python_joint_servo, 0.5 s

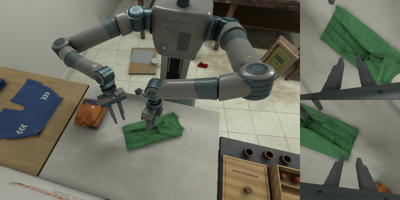R joints 78 53 -77 124 -109 77 25, 587 -207 109, 35 22 -91, 70 -71 10, 33. L joints 105 12 -108 104 -92 71 -11, 589 -34 117, 22 -3 -97, -95 23 -23, 33. Torso joints 647. Base. Camera 882 56 875, -50 -15 -85, -25 97 -2
right.servo_j([1.362, 0.932, -1.347, 2.167, -1.905, 1.351, 0.434])
right.gripper.move(0.033)
left.servo_j([1.840, 0.207, -1.883, 1.816, -1.611, 1.235, -0.192])
left.gripper.move(0.033)
torso.move(0.647)
base.move(0.000, 0.000, 0.000)

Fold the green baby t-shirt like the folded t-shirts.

right.servo_j([1.372, 0.896, -1.345, 2.140, -1.882, 1.401, 0.531])
right.gripper.move(0.036)
left.servo_j([1.759, 0.199, -1.809, 1.587, -1.446, 1.236, -0.722])
left.gripper.move(0.036)
